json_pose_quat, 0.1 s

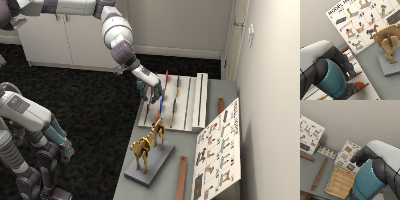R 599 -478 534, 1 0 -100, 100 0 1, 119, tips 21 -14 152, 30 130 154, 6 130 155. L 661 190 160, 3 -1 -100, -100 -5 -3, 15, tips 22 -40 153, 33 -75 154, 9 -75 155. Base. Camera 1033 -919 1152, -24 72 -65, 95 30 -2
{"right": {"position": [0.599, -0.478, 0.534], "rotation": [0.001, 0.707, 0.708, 0.003], "gripper": 0.119, "thumb": [0.021, -0.014, 0.152], "index": [0.030, 0.130, 0.154], "middle": [0.006, 0.130, 0.155]}, "left": {"position": [0.661, 0.190, 0.160], "rotation": [0.007, -0.725, 0.689, -0.012], "gripper": 0.015, "thumb": [0.022, -0.040, 0.153], "index": [0.033, -0.075, 0.154], "middle": [0.009, -0.075, 0.155]}, "base": [0.000, 0.000, 0.000]}

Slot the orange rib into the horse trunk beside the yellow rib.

{"right": {"position": [0.600, -0.478, 0.533]}, "left": {"position": [0.689, 0.216, 0.131], "rotation": [0.011, -0.757, 0.654, -0.014], "index": [0.033, -0.076, 0.154]}}
